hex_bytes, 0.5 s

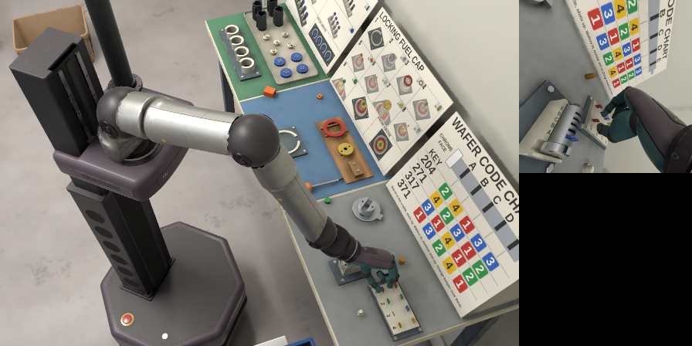R 274 1234 535, 28 80 -53, 95 -17 25, 5, tips 15 32 124, 16 61 125, 6 44 74, -9 40 66, -22 39 59. Base. Camera 1275, -2 81 58, 100 3 0

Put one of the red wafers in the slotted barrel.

81D7F5822800800800FCB80083F80080B7C67F9800800800800800800800800800800800800
